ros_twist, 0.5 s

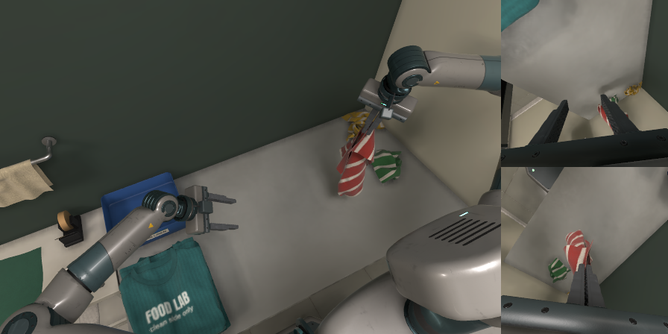R 510 -310 469, 22 -9 -97, 84 53 14, 2. L 522 138 288, 1 -68 -73, 90 -31 30, 70. Base. Camera 73 249 1119, 56 -23 -79, -42 -91 -4

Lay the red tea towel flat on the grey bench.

right_twist: {linear: {x: 0.038, y: 0.113, z: 0.061}, angular: {x: 0.21, y: -0.19, z: -0.43}}
right_gripper: {position: 0.000}
left_twist: {linear: {x: 0.006, y: -0.029, z: -0.017}, angular: {x: -0.26, y: 0.26, z: 0.36}}
left_gripper: {position: 0.070}
cmd_vel: {linear: {x: 0.000, y: 0.000}, angular: {z: 0.000}}
